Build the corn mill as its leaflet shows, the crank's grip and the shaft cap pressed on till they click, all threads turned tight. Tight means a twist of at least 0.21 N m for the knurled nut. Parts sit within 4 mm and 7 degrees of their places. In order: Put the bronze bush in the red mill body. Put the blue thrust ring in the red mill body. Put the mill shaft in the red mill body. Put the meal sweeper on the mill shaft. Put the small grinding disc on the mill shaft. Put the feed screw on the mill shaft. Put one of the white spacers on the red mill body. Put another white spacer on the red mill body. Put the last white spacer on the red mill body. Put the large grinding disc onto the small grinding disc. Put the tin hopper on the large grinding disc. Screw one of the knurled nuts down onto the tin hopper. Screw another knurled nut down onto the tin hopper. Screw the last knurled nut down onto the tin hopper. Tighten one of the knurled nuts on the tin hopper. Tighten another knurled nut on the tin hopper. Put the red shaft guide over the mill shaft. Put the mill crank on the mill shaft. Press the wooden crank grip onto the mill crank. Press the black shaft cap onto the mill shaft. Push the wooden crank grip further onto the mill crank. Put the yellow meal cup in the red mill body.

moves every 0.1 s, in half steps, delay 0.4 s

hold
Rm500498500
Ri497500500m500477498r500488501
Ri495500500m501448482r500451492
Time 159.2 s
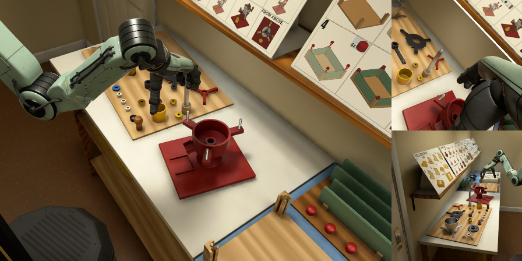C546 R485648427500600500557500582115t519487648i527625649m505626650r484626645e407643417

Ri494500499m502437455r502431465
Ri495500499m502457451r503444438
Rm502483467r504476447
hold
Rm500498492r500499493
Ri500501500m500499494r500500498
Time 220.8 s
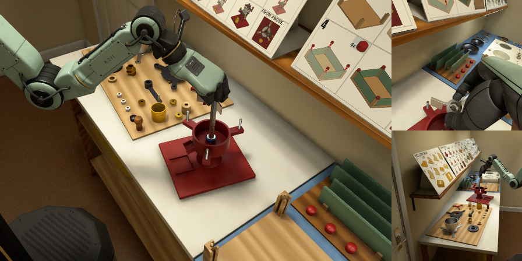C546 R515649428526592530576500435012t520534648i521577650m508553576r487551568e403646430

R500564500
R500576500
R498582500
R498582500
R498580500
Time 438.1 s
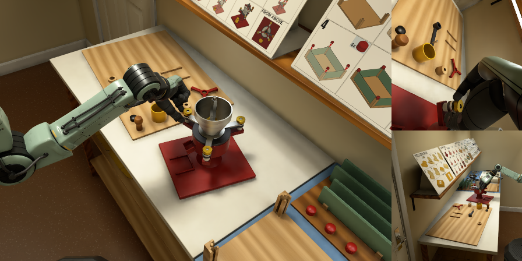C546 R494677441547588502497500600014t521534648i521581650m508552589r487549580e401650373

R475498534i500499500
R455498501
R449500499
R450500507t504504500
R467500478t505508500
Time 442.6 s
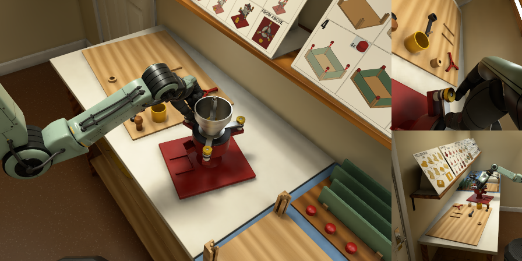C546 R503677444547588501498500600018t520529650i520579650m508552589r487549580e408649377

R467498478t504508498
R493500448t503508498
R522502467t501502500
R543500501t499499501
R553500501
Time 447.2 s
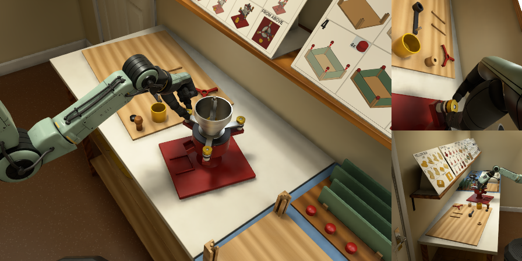C546 R497677444546588490522499598010t518536648i521576649m508554576r487552567e400650374

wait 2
Rt503509498i501492498
Rt500499500i500499500
Ri500500501
Rt500499500i500501500
Rt500499500
Ri500500499
Rt500497500i499502499
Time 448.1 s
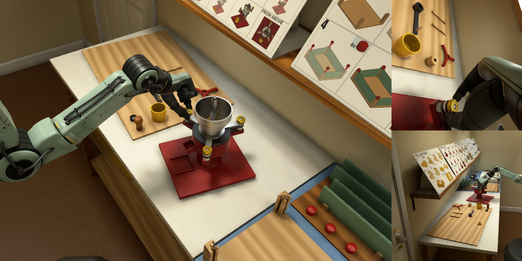C546 R497677444546588490522500598012t517535648i521577650m508554576r487552567e400650374

Ri499503500
hold
Rt501498500m500499505r500498504
R500500500500496500500t502498500m500498508r500499506
R500500498500490500500m500498509r500499506
R502500498500482500500m500500506r500499507
R500500498500474500500m500502504r500499506
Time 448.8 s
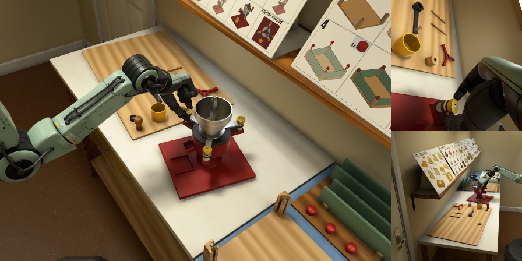C546 R497677444546588490522500598018t517531648i520582650m508553577r487551568e400650374

R501500496500468500500m500500503r500499504
R501500496500468500500m500500503
R502500498500468500500
R502500498500470500500r500500501
R502500498500474502500
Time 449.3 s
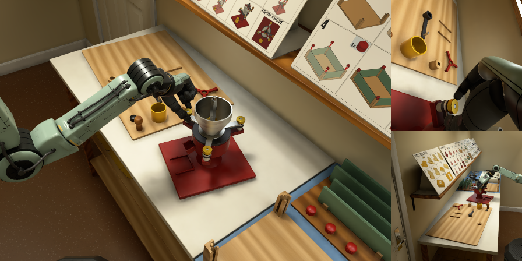C546 R497677443547588499502500600019t519529648i520582650m508552588r487549579e402650374

R500500498500480502500
R500500498498488500500
R500500500
hold
hold
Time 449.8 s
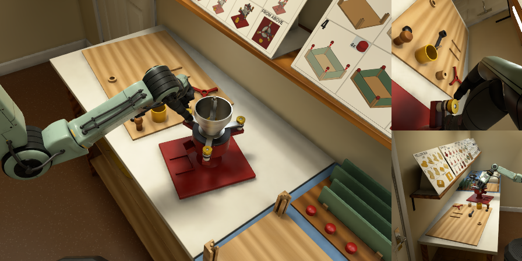C546 R497677443546588512476499597019t519529648i520582650m508552589r487549580e407649375

Rt500501500
Rt500504500i500496500
hold
Rt500504500i500496500
Rt500503500i500496500
Rt500503500i500501500
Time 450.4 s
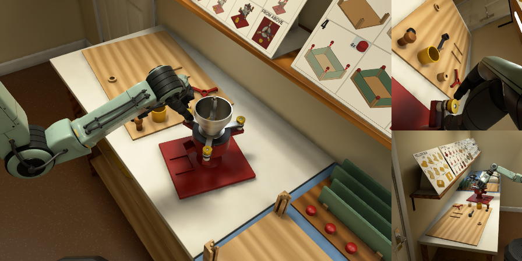C546 R497677443545588512474500597017t519531648i520581650m508552589r487549580e408649376

Rt500503500i500501500
Ri501495499
Rt501509498i502488498m500500497r500500497
Rt502515495i503482495m500499496r500500496
R500500500500502500500t502517494i503481494m500500496
R500500500500510500500t502518495i503481494m500500496r500500497
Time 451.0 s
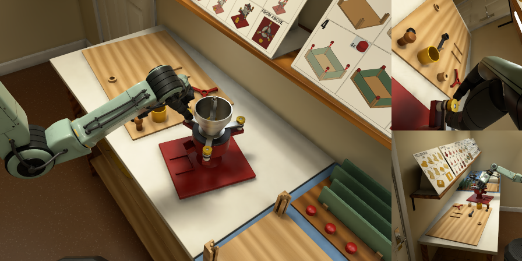C546 R497677443545588512474500597010t519536649i521578650m508552589r487549580e408649376

R498500500500520500500t501518495m500500496r500500497
R498500502500524500500m500500496r500500497
R498500502500524500500m500500496r500501497
R498500502500526500500t503518495m500500496r500501497
R500500502500526500500
R500500502500524498500t506519495m500501498r500501497
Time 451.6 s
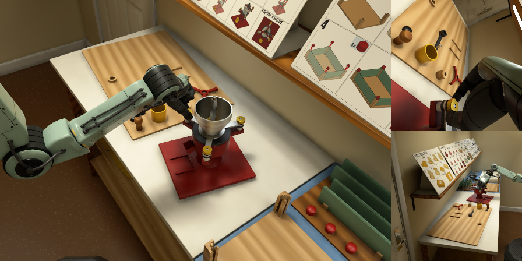C546 R497677444546588506487500599008t518537648i522576650m508552582r487549573e405649375

R500500500500526498500
R500500500500526500500t507519494m500501498r500501498
R500500502500524500500
R500500500500514498500
hold
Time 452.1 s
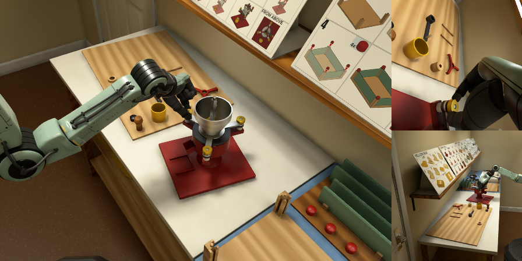C546 R497677444547588496508500600008t517536648i522575650m508553577r487550569e401650374

hold
R500498498t507515496i501488496m500501500r500501499
Rt502505499i500496499m500501500r500501500
Rt500499500i500501500m500499500r500499500
R500494498m500499500r500499501
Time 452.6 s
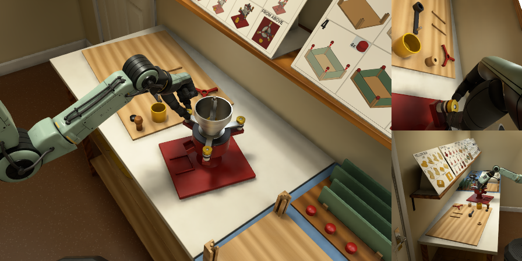C546 R497677444546588490521500598009t517536648i522575650m508553576r487551568e400650374

R502484500501498504500t500499500
R502474500501494506500t500499500i500499500
R503468497501486512500t500497500i500502500
R504464499502478518500t501493500i499506500m500499505r500499503
R504462499502476520500t502494500i498505500m500499507r500499506
R506462499500476520500t502497500i498503500m499501509r500499507
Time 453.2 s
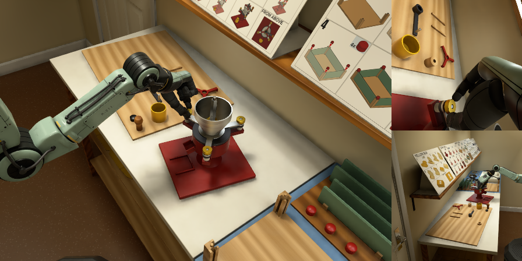C546 R497673444543590492518500598012t516534648i522577650m508553576r487551568e402650375

R506464499500476520500m499500508r500499507
R504464499500474520500t501500500m500500503r500499505
R504464499498474521500m500500503
R506466499496478519500
R504474499497482515500m500501503r500500501
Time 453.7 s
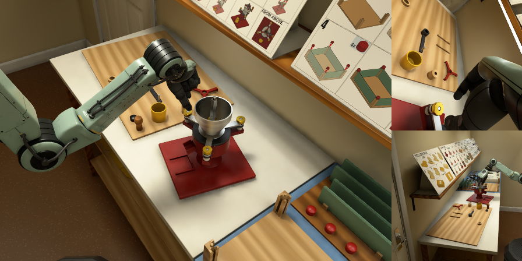C546 R497663444528596502495500600020t518529648i520583650m508552587r487549577e417647380

R502482500498488511500
R500490500499494506500m500500501
hold
hold
hold
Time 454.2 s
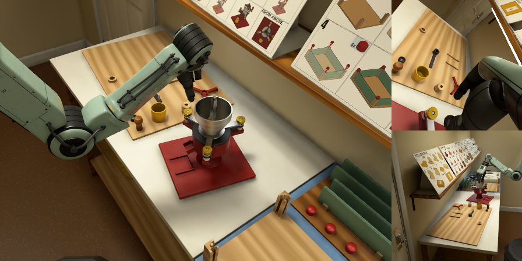C546 R498656443514599503478500597021t519528648i520583650m508553590r487548580e431641385

Ri500501500
Rt500496501i500507501m500500504
Rt500483502i502519502m499506526
Rt500470501i505530501m497533551
Rt501466498i509531498m497556551
Rt501476497i507518498m500557530
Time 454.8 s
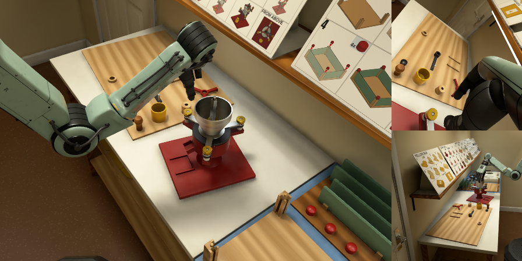C546 R498656443513599503477500597025t519526649i520588651m508552593r487548580e432641385

Ri505510498m504540508
Rm503521499
Rm502509498
Rt500501500i501498500m500500499
Rt500505501i500494501m500494500
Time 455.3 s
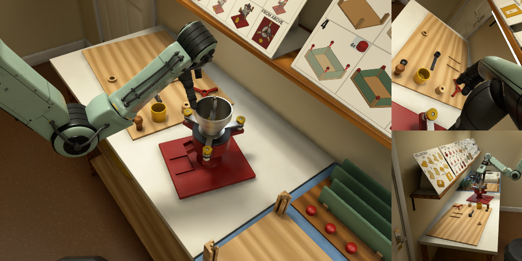C546 R498656443513599503477500597115t520487648i530624650m507620651r487548580e432641385

Rt500508501i500492500m500491500
Rt500509501i500494499m500490500
Rt500510500i500495498m500490500
Rt500510500i500494499m500490500
Rt500510500i500492500m500489500
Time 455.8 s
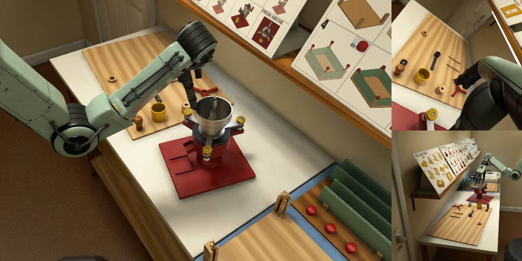C546 R498656443513599503477500597103t520494649i530615651m508617650r487548580e432641385

Rt499510500i500491500m500489500
Rt500511500i500490500m500489500
Rt500510500i500490500m500490500
Rt500509500i501489500m500490500
Rt500509500i500489500m500490500
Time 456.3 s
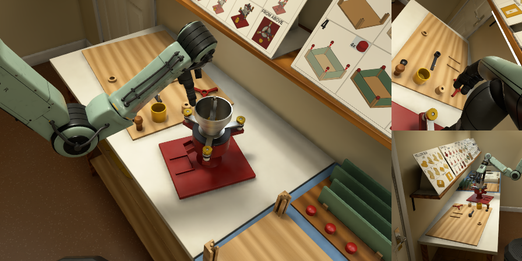C546 R498656443513599503477500597072t519510649i530603650m508600650r487548580e432641385

Rt500509500i500490500m500495500
Rt500508500i500495500m500496500
Rt500503500i500497500
Ri500498500
R500504500t500506499i500495499m500496499r500500498
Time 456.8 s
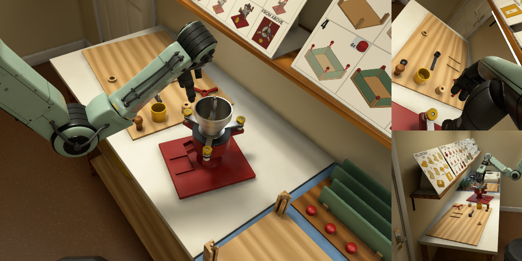C546 R498656443513599503477500597044t520524649i530587650m508586650r487548580e432641385

R500520500t500501500i500499500m500499500r499500500
R500540500i500501500r500500501
R500552500r500500501
R500556500m500501500
R500554500
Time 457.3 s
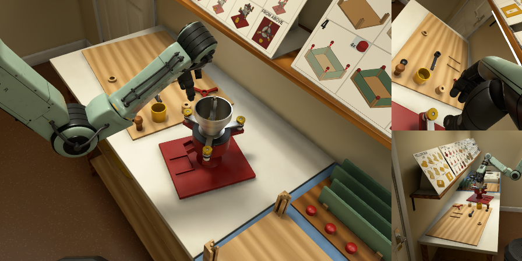C546 R498658443513599503477500597033t520530648i531581650m508582649r486548579e432641385

R500548500
R500540500
R498534500
R498520500
hold
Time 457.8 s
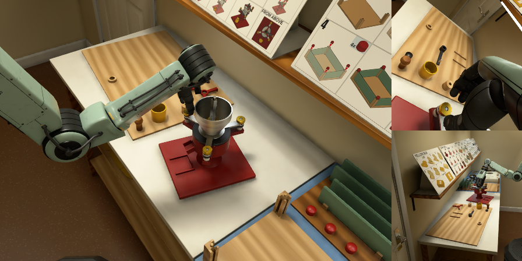C546 R498673443513599503477500597036t519528649i531583650m508584650r486548580e427643383

hold
hold
hold
R500498500
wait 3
Rt500504500i500497500m500497500
Rt500506500i500495500m500495500
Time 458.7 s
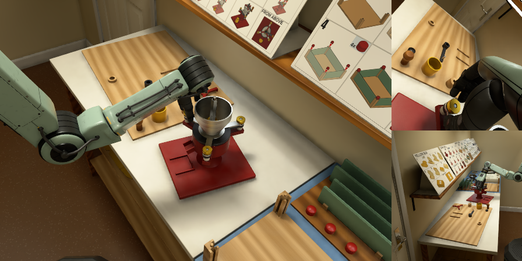C546 R498677444513599503477500597036t519528649i531583650m508584650r486548580e425644382

Rt500506500
Rt500505500i500495500m500495500
Rt500505500i500495500m500495500
Rt500499500i500495500m500495500
Ri500499500m500495500
Rt501514496i499494498m500495498r500500498
Rt502527492i498489496m500490495r500500496
